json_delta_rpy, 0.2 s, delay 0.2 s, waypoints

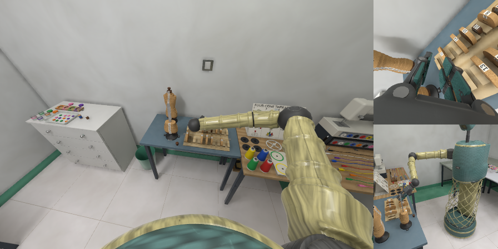R 897 -215 180, 79 -19 -58, -61 -28 -74, 29. Base. Head -10 40. Camera 134 -16 823, 75 -14 -64, -18 -98 0

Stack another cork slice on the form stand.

{"arm": {"position": {"x": 11.6, "y": -72.1, "z": -9.3}, "rotation": {"roll": 0.3, "pitch": 21.9, "yaw": 17.2}}}
